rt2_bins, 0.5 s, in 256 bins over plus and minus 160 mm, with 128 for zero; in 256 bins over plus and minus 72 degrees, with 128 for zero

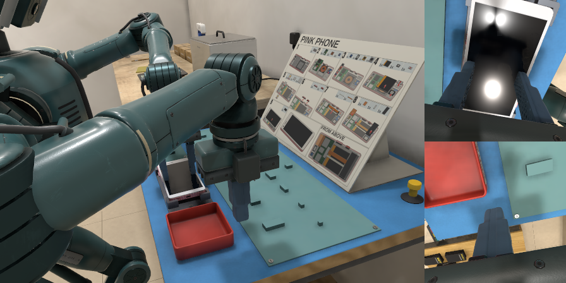R 369 -348 74, 0 0 -100, 100 -1 0, 0. L 322 -103 34, 2 0 -100, -100 2 -2, 50. Base. Camera 222 -735 376, 26 88 -40, 95 -31 -9

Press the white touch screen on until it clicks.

0 128 128 128 128 128 128 255 128 128 130 128 128 128 139 128 128 128
